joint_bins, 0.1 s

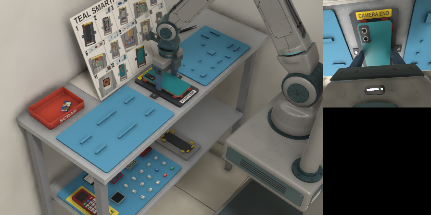R joints -8 30 10 116 -8 35 19, 489 126 28, 0 0 -100, 7 -100 0, 74. Torso joints 493. Base. Camera -347 1124 1134, 47 -55 -69, -74 -67 4

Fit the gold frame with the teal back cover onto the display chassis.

129 125 129 128 129 130 127 150 128 128 128 128
